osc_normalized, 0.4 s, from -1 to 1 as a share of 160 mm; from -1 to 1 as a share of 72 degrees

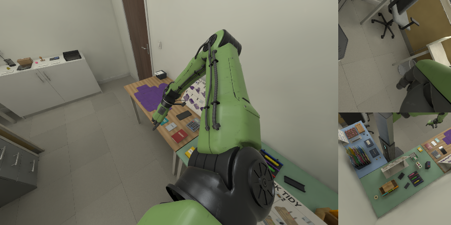R 445 -352 284, 37 -4 -93, -20 97 -12, 66, tips 15 -9 124, 15 101 125, 6 44 74, -10 40 66. Base. Head -49 46. Camera 103 -62 830, 46 -52 -72, -75 -66 0

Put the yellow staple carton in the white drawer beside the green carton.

[0.166, -0.511, -0.048, -0.002, -0.125, -0.458, -0.47, 0.000, 0.000, 0.000, 0.000, 0.007, -0.003, 0.000, 0.000, 0.000, 0.000, 0.000, 0.000, 0.000, 0.000, 0.000, 0.000, 0.000]
